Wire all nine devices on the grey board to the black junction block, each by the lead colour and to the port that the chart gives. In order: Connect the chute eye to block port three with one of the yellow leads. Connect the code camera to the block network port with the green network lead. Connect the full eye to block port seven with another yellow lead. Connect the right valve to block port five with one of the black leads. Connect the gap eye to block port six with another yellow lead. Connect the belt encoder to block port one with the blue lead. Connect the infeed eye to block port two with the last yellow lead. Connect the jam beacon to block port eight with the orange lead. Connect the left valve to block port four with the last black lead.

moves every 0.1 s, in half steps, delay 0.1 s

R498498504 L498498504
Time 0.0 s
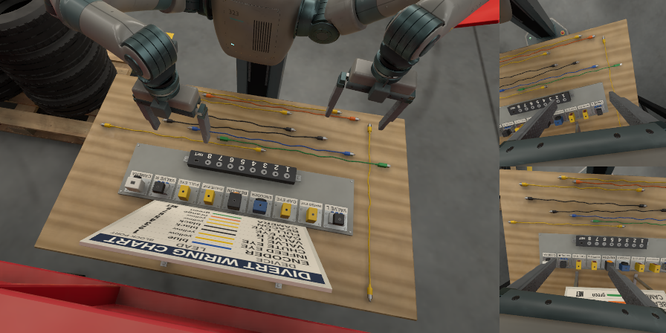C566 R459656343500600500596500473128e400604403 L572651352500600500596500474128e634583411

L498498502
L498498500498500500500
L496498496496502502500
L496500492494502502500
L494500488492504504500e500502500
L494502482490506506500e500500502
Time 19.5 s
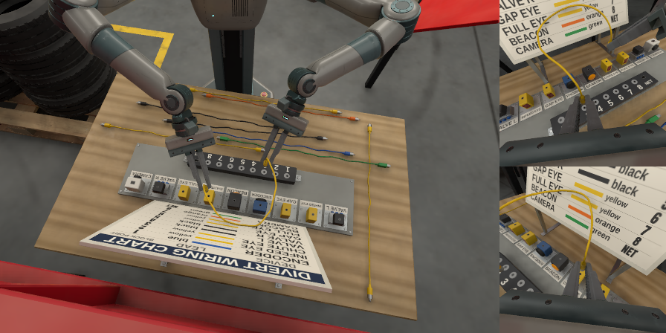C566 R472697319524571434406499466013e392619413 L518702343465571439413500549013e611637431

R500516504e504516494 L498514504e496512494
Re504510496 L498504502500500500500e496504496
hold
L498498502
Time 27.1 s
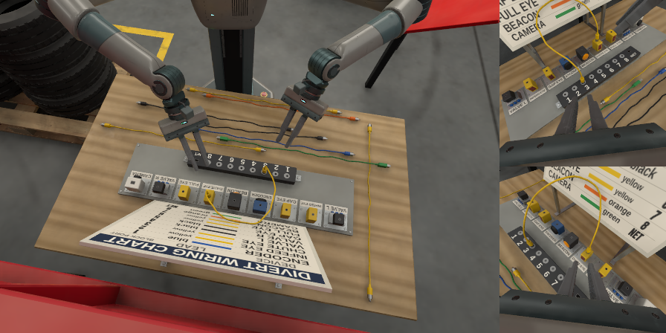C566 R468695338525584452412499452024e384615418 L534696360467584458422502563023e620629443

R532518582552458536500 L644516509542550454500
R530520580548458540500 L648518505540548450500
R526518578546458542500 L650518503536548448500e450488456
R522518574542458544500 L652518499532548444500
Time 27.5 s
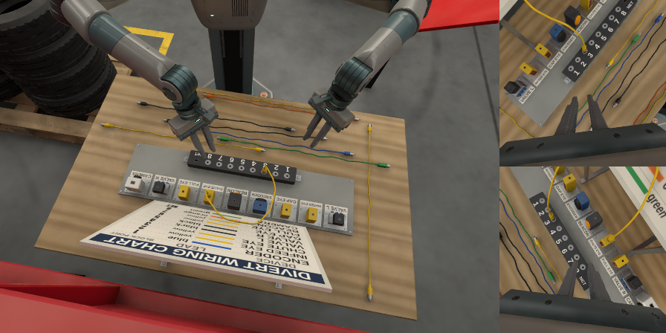C566 R472697351514598483426499433024e396616413 L557698361482597486443501582023e618628441

R520516570540460546500 L654516495526548442500
R518518568536460550500 L656514491522548440500
R518516566534460552500 L656512489518548438500
R516514564530460554500 L658512487514548436500e472496478
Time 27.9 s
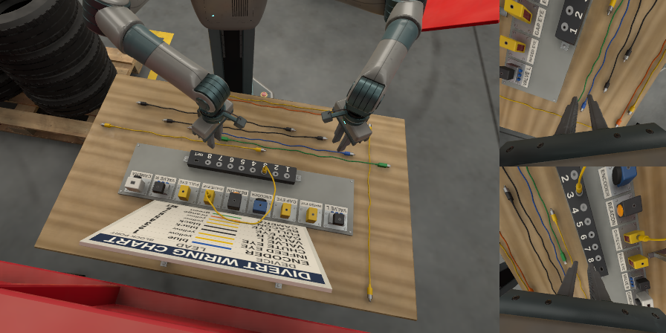C566 R476701362489599507444500417024e416618409 L582701360512599503468501595023e611626435

R516514562526460556500 L656510485510548436500
R514520556522462554500 L646516483506546438500e500516494
R512530550518464552500 L632526481502542442500e514536500
R510550540512472544500 L606548483498536450500e518550498
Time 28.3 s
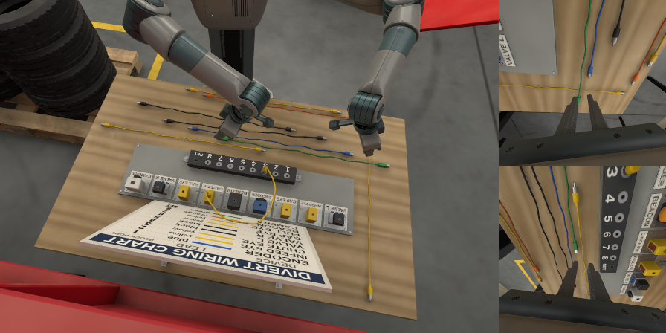C566 R479704372457589516465500406024e440623408 L608704357545589502495500600023e609626434

R506566530510478538500 L582564486496528458500e520568496
R502568520506484528500 L554568490496520470500e514568492
R500560514504488520500 L534558494498514478500
R500540510 L520538496498508486500
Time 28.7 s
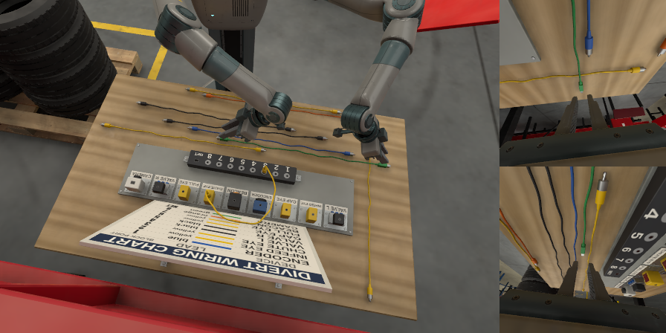C566 R481713378435575514479500402024e456632409 L624714354566575492513500599023e613635434

R498522508500496506500
R498506504
hold
hold
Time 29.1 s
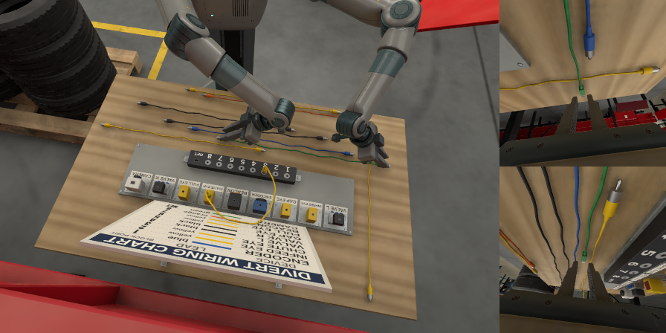C566 R481719379431571513482500402024e459637410 L626719354570571489516500599023e613638433

hold
hold
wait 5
R498510502500500500497 L498508502500502500500
R500520504500498500500 L496518502e500524496
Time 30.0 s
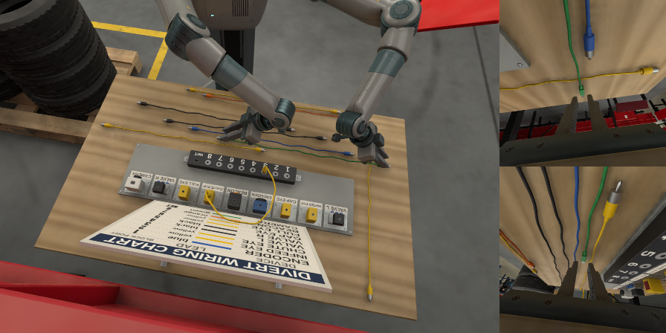C566 R481719378431571513482500402024e460637410 L626719354570571489516500599023e613638433

R502530504500498500497 L496528504
R502532502 L496530502500502500500
R502526502500498500500 L498524502
R498518502 L498518502
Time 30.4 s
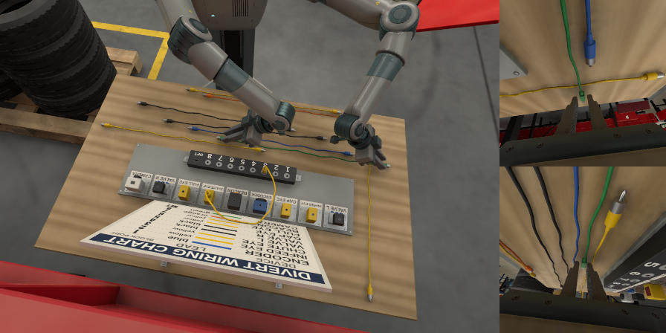C566 R482724379430571512483500401018e461640410 L626723354569571488517500599023e614642433

R498510504
hold
hold
R498502502500500498482 L498498502500500500476
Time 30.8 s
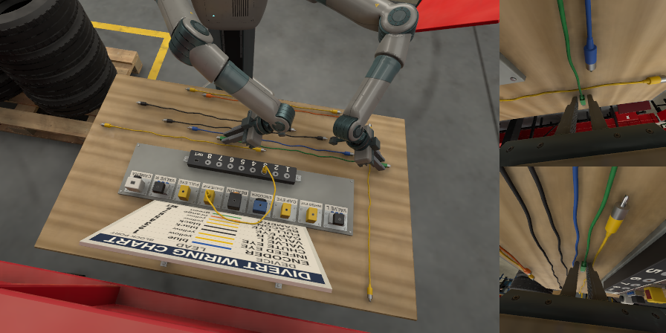C566 R482725379430571512484500401018e461642409 L626725354569571488518500598023e614643433

hold
hold
hold
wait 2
R502484502498500494500 L492480502500502504500
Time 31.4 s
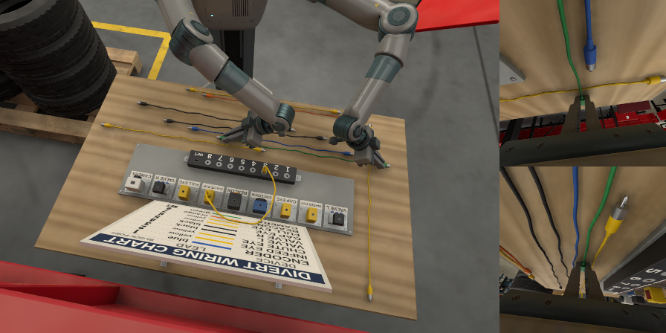C566 R482725379430571512483500401011e461642409 L626725354569571488517500598011e614643433

R504460500498500490500e488466500 L484456504500502508500
R498422492496500478500e458424498 L458416508502500520500
R488392486496500470500e422400500 L430386514506498530500
R468380478494500460500 L400370517508498538500
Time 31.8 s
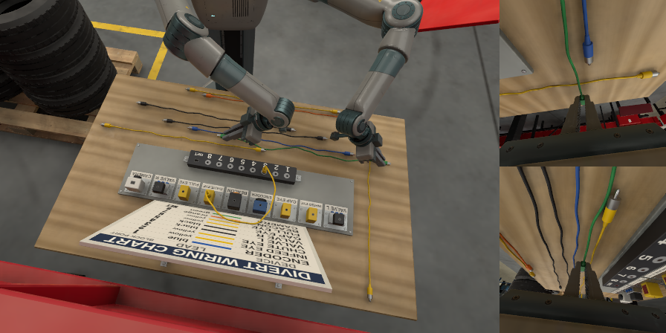C566 R482718377435575510484500401011e458636409 L623718354565575488518501598011e615640434

R448384470494500456500 L378374517508500542500
R432392464492502454500 L364382515508500544500
R426402460492502454500 L356392515508500546500
R424414458492502456500 L346406517510500546500
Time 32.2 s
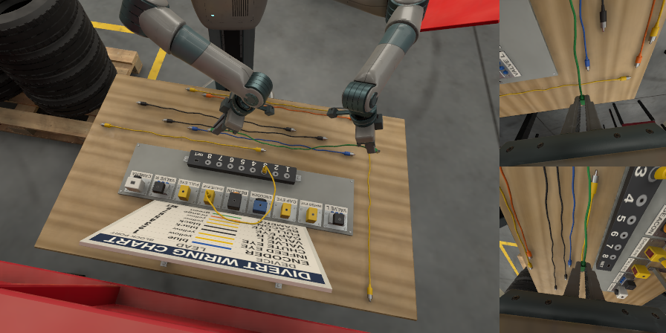C566 R474699372456589507484500401011e436618409 L603698357545589491518501598011e615629437

R422428456494500458500 L336420517510500544500e458468476
R420448454494500460500 L326440517508500542500e452474470
R418466450494500462500 L320456517508498540500
R418478450494500462500 L316468517508498538500
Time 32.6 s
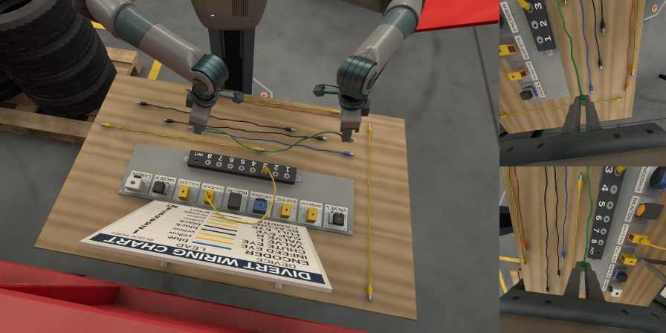C566 R462688365479598504483500401011e410611412 L576685359522598496518501598011e609623434

R418480450494500464500 L316470515508500538500
R418480450492500464500e394526521 L316470513506500536500
R418480450492500464500e402530523 L316470511506500538500
R418480450492500464500e410534524 L316470507506500538500
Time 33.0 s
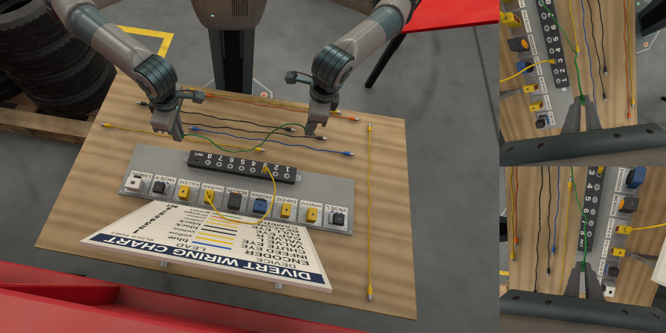C566 R448685356500600500484500401011e390614416 L546680361501600500517500599011e600622428

R418480450494500464500 L316474501506500538500
R418478450494500462500 L316476493506500538500e418512454
R416480448492500462500 L316484489506500540500e416522452
R418492448492500458500 L320504483508498542500e418540452
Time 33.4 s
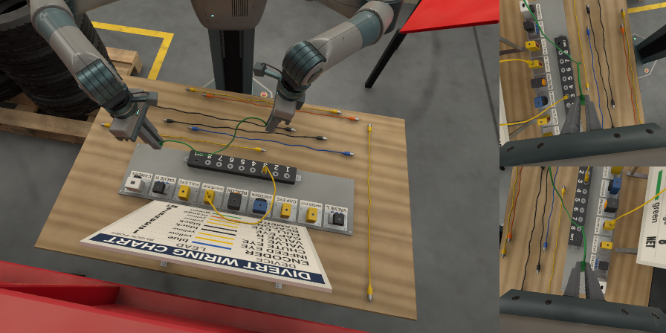C566 R435682347521598497484501401011e375620420 L515676361480598504517500598011e588623421

R418508448492500456500 L326528477508498546500e426564452
R424526450492502454500 L336558471508498548500
R428540450490502452500 L344576467506500550500
R430548452490502452500 L348588469506500552500
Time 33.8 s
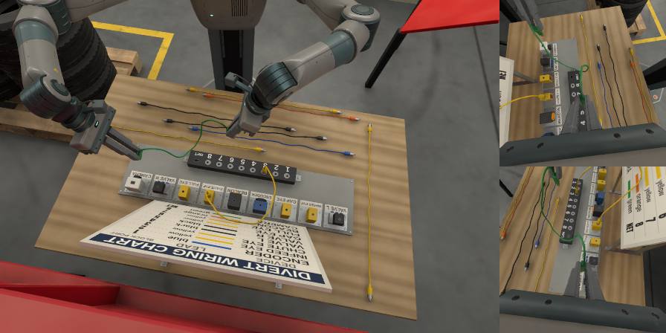C566 R421683338545589493484501401011e364630423 L486681357456590508517499599011e576630414

R432552456490500452500 L354588475506500550500
R444556464492500460500 L380586483506498542500
R460562476494500472500 L412580490504498530500
R480556488496500484500 L452568496502498518500
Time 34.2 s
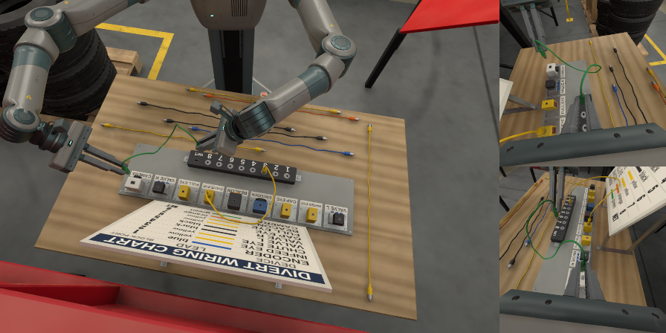C566 R410693330567574489484500401011e359645423 L463695353435575512517499599011e566650408

R494544496 L478552502
R500526502 L496530502
R502512502 L500516504
hold
